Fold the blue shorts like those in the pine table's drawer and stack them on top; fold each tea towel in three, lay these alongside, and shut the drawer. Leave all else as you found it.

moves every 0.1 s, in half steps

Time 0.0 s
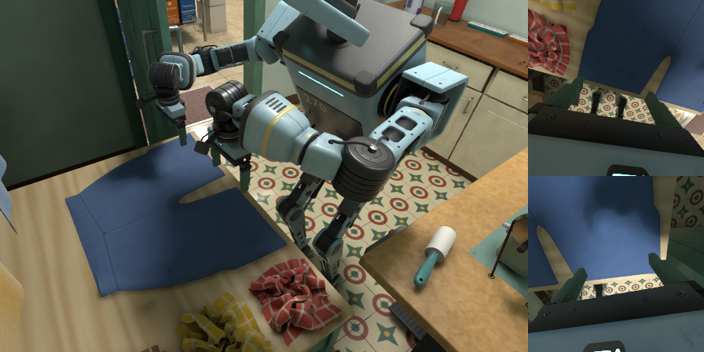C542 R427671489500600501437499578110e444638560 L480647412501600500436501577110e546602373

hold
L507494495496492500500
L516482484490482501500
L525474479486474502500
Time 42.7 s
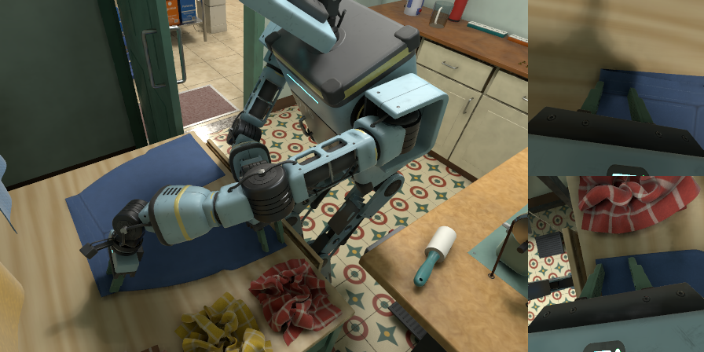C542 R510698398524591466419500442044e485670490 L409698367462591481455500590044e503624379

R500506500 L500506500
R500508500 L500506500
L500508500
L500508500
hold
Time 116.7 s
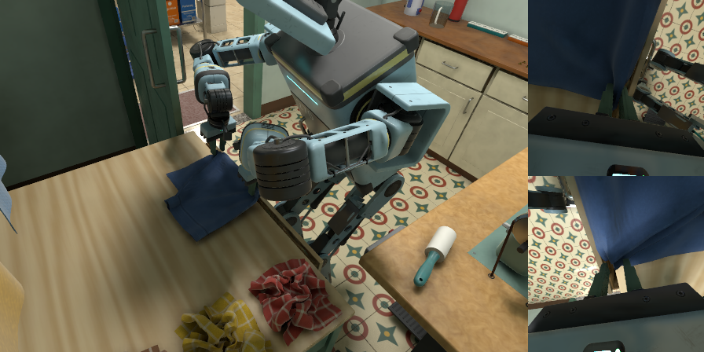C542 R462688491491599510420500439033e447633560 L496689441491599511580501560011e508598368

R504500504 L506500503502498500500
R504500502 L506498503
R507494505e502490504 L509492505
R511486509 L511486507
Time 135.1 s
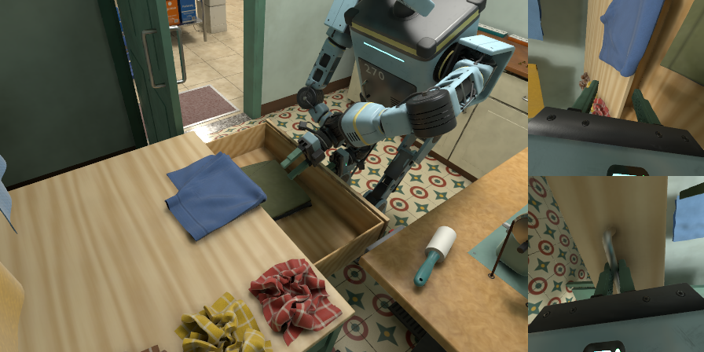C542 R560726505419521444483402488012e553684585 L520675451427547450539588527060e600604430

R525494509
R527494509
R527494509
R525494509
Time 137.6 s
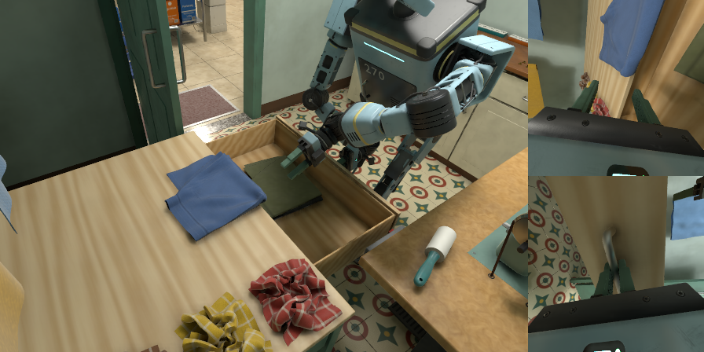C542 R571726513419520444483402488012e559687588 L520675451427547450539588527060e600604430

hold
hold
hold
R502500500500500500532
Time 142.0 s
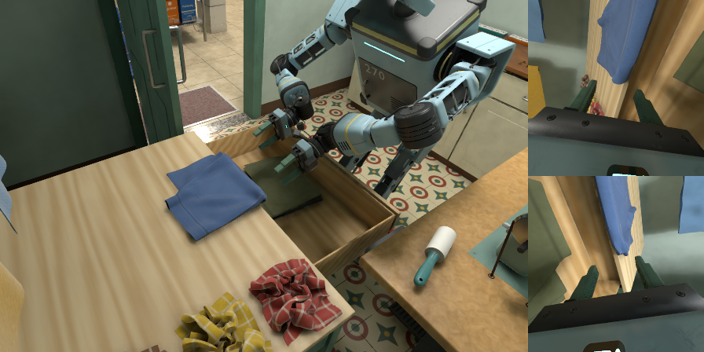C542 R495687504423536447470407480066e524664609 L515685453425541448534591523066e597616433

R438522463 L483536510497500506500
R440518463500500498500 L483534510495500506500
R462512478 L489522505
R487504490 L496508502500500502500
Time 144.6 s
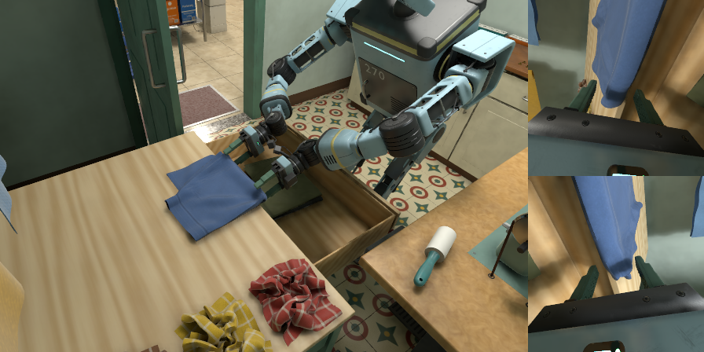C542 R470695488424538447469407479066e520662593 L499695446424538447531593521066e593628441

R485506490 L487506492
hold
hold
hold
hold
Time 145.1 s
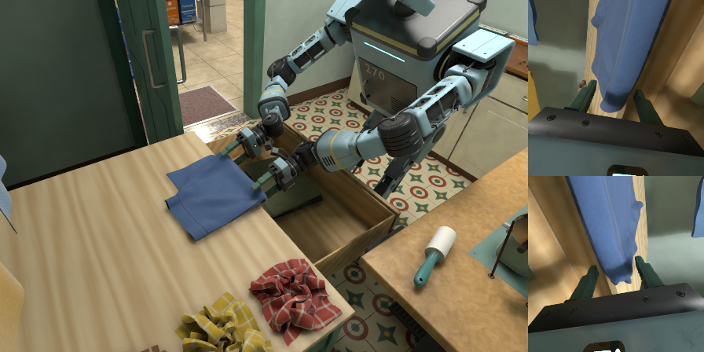C542 R468696487424538447469407479066e520661591 L498696445424537447531593521066e592629442

R500500500500500500460 L500500498500500500460
R500500500500500500460 L500500498500500500460
R500500500500500500460 L500500500500500500460
L500500500500500500460
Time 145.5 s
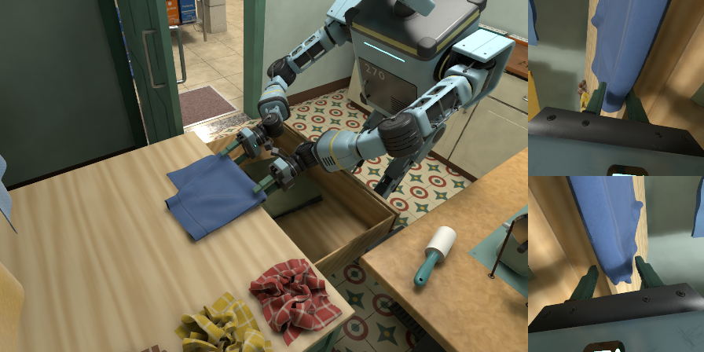C542 R468696487424538448469407479066e520661591 L498696445424537447531593521035e592629442

L500500502500500500490
R500500500500500500460 L500500500500500500492
R500500500500500500490 L500500500500500500492
R500500500500500500490 L500500500500500500494
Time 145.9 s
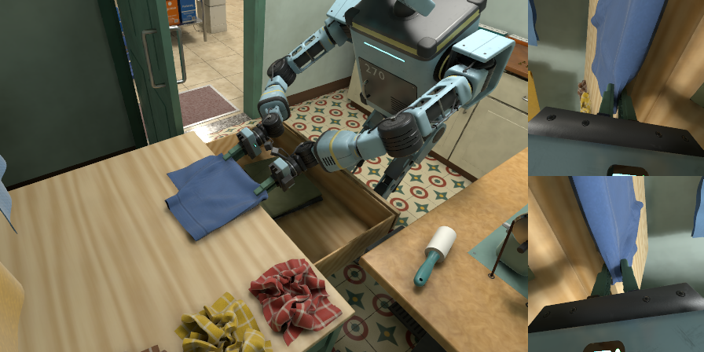C542 R468696487424538448469407479018e520661591 L498696445424538447531593521009e592629442

R500500500500500500491 L500500500500500500495
R500500500500500500490
R500500500500500500492
R500500500500500500490
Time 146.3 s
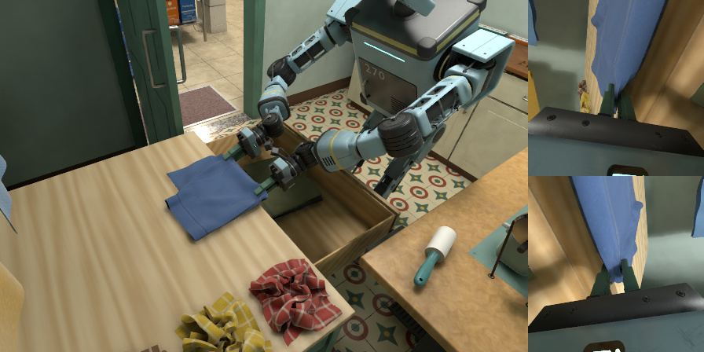C542 R468696487424538447469407479016e520661591 L498696445424538447531593521008e592629442

R500500500500500500492
R500500500500500500494
R500500500500500500495
hold
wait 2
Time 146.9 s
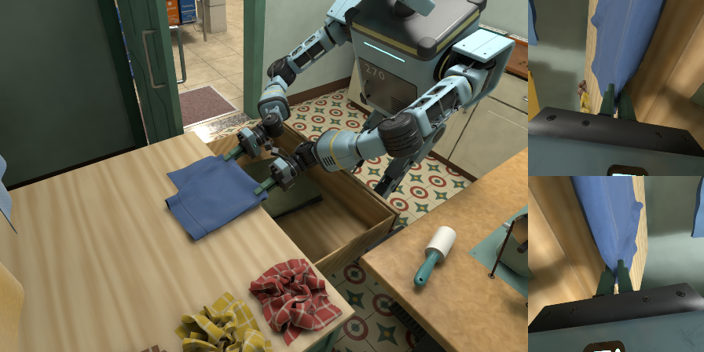C542 R468696487424537447469407479008e520661591 L498696445424538447531593521008e592629442

R502486502505500494500 L502484502502500496500
R506470505507500491500 L504470504505500493500
R505460507507500489500 L504460502507500491500
R505464507507500489500 L504464502507500489500
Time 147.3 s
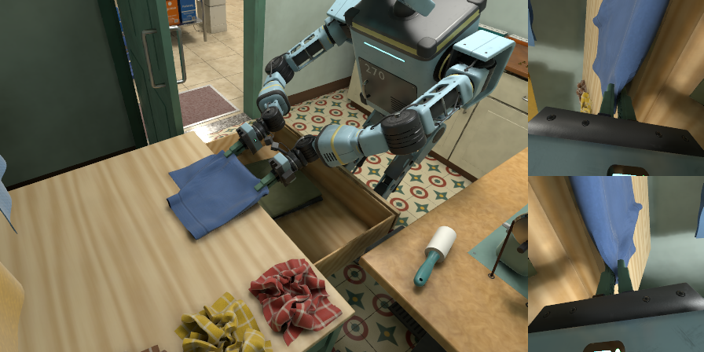C542 R469691488426544449464410475008e517658592 L498691445426543448535590524008e593624439

R501462506507500491500 L504462504507502489500e502456486
R503462506507500491500 L504462504507500491500
R503458508507500489500 L503458506507500489500
R503456510507500489500 L503456508507500489500
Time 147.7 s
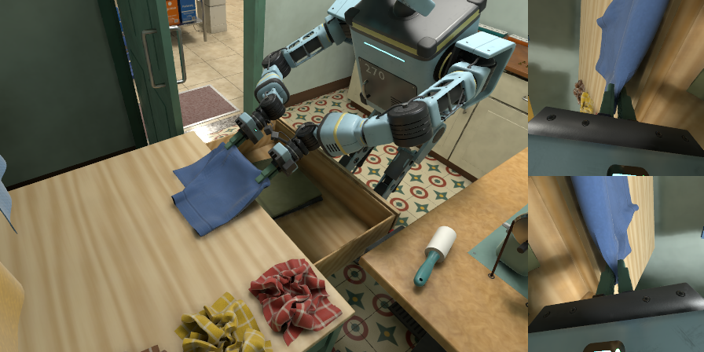C542 R470683489430552451458414471008e514653593 L499683446429551451542586529008e593616436

R503454510507500489500 L503454508507500489500
R503454510507500489500 L503454508507500489500
R503452510510500487500e478464497 L503452508509500489500e500452496
R503454510510500487500e478462497 L503452508510500487500
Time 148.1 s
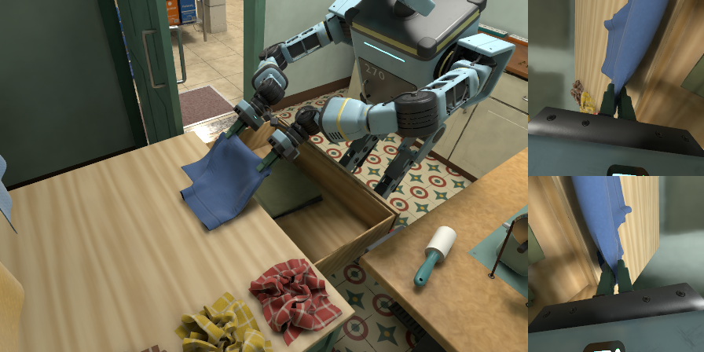C542 R471673491435560454450420466008e510647593 L499673448434560455549580534008e594607435

R503454510509500489500 L503452508508500487500
R503452510507500489500 L501452508507500489500
R503452510507500489500 L503454508507500489500
R503452510507500489500 L503452508507500489500
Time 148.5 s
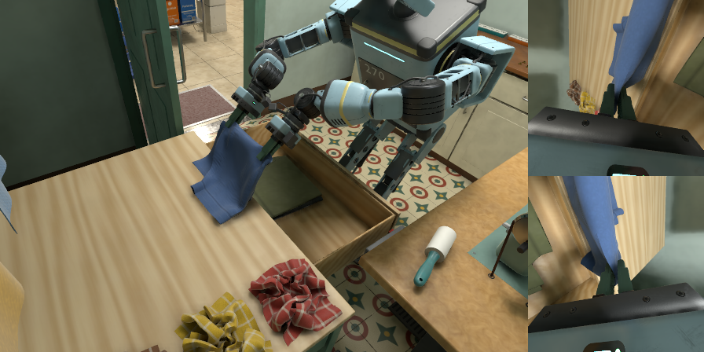C542 R471664493440567458445426462008e506640592 L500664450439567458555574538008e595599435

R505454511509500489500 L503452510507500489500
R505454513509502489500 L503454510507500489500
R506458517507504489500 L504458515507502489500
R510462521505504491500 L506464519507504489500
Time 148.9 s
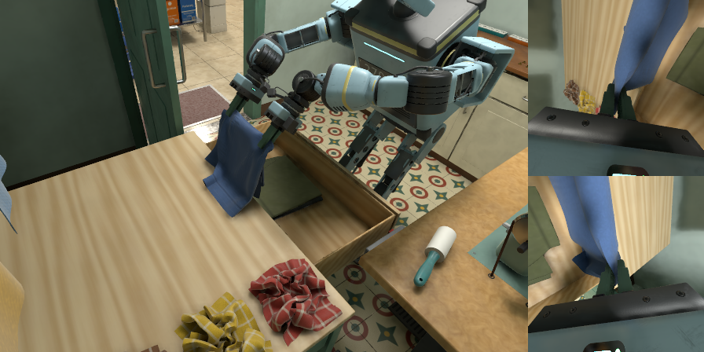C542 R473653496446575463438434458008e504634590 L500653453445575463562566542008e595593436

R511464523507504491500 L506464521505504491500
R511466525507506491500e496486500 L508464521505504491500e501472508
R511464523505506491500e494476501 L508464521505504491500
R512472521505504491500 L506470519505504491500
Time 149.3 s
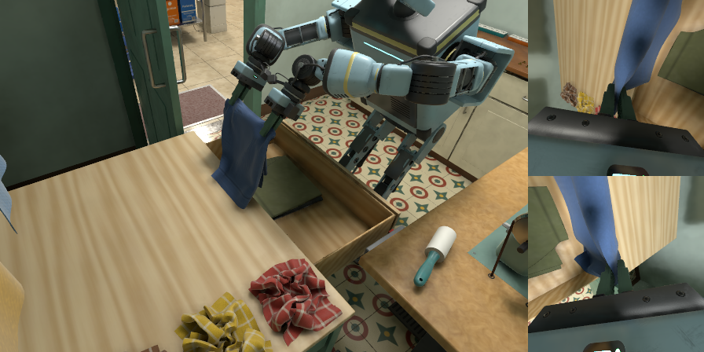C542 R475646501450580468432441457008e503630590 L502646457449580468568560542007e595587437

R504498515505504494500 L503498510
R502530504 L500530502502502498500
R498544498 L498546498
R496544498 L498544498
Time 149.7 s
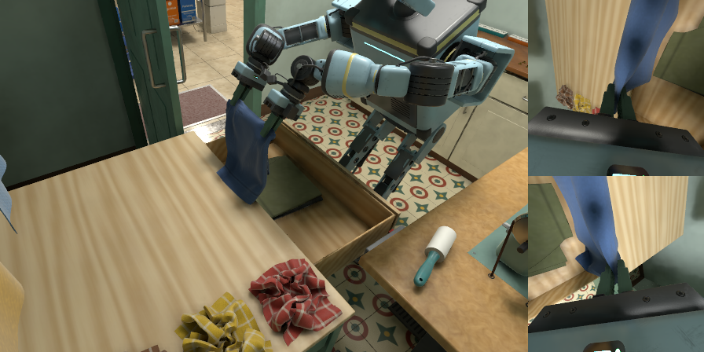C542 R476649503451582470430443457008e503631591 L502649458451582470570557542007e594590437

R498544500 L498544500
R498544500 L498544500
R498544498 L498544498
R498544498 L496542498e494518503
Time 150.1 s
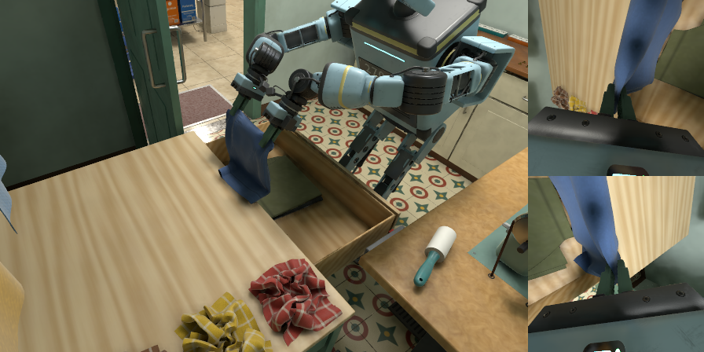C542 R475659502451582470430443457008e504635592 L501659458451582470570557542007e593595437

R498546498 L498544498e494520503
R498544500 L498544498e494522503
R498542500 L498544498e494524503
R498542500 L498542498e494526503
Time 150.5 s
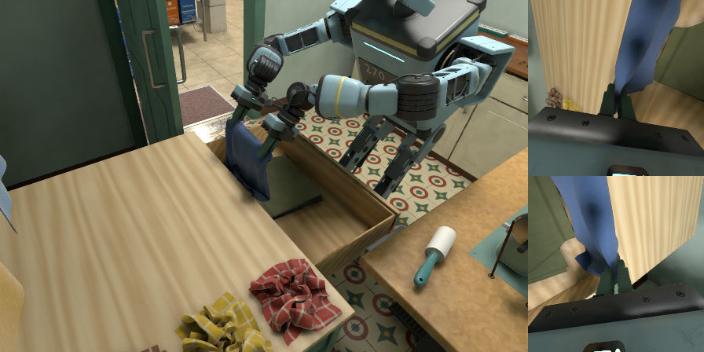C542 R475667502451582470430443457008e506640593 L501667458451582470570557542007e592600438

R498524500 L498524498e496512504
R500508500 L500508500e498504502
R500498500
hold
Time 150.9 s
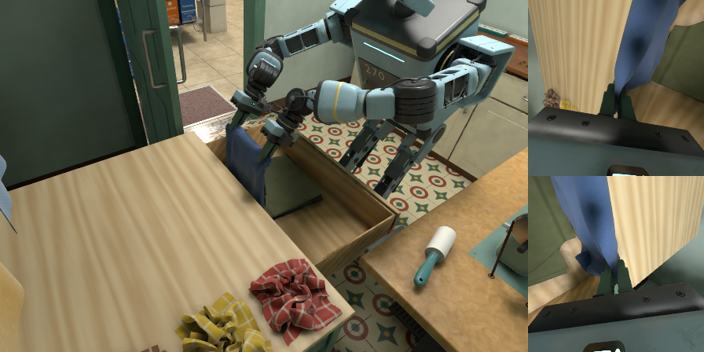C542 R474672502451582470430443457008e507641594 L501672458451582470570557542007e591602438

hold
hold
R500498500
hold
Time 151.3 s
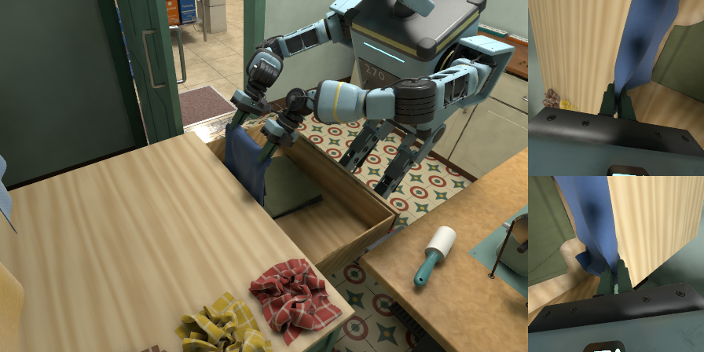C542 R474672502451582470430443457008e506641594 L501672458451582470570557542007e591602438

R500498500
hold
hold
hold
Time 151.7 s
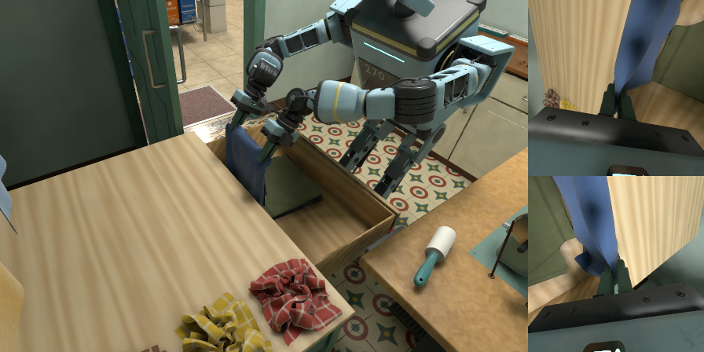C542 R474672502451582470430443457008e506641594 L501672458451582470570557542007e591602438

hold
hold
hold
hold
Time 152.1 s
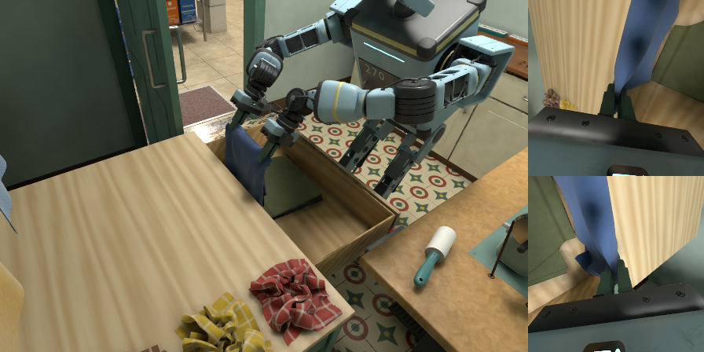C542 R474672502451582470430443457008e506641594 L501672458451582470570557542007e591602438

hold
hold
hold
hold
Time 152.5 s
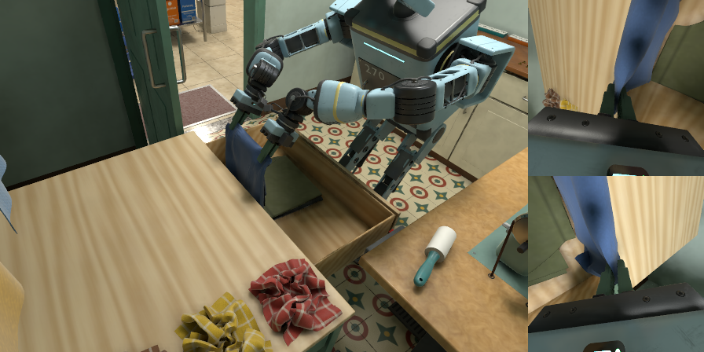C542 R474672502451582470430443457008e506641594 L501672458451582470570557542007e591602438

hold
hold
hold
hold
